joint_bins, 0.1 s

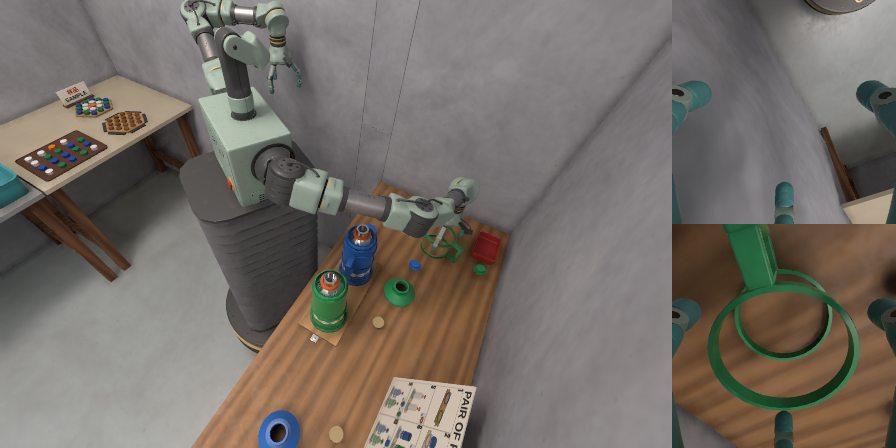R joints 75 40 -88 57 -123 92 23, 598 -378 91, 0 0 -100, -84 54 0, 136, tips 0 -76 147, 66 38 147, -66 38 147. L joints 4 113 14 126 -97 109 -146, 300 401 399, 0 0 -100, -86 -52 0, 120, tips 0 68 147, 59 -34 147, -59 -34 147. Torso joints 428. Base. Camera -156 -775 1025, 34 53 -78, 86 -50 4

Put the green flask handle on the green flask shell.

128 128 128 128 128 128 128 237 128 131 128 125 126 128 131 126 128 128 128 128 128 128 128 128 216 128 128 128 128 128 128 128 128 128 128 128 128 128
